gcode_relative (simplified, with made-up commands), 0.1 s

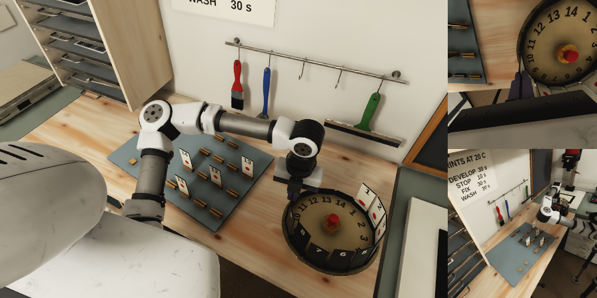R 565 -274 187, 0 1 -100, -6 -100 -1, 2. Base. Camera 119 -261 844, 63 25 -74, 31 -95 -5

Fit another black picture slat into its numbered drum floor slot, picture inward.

G91 G1 X0.1 Y0.2 Z-2.1 A0.0 B0.0 C0.0 S0.0
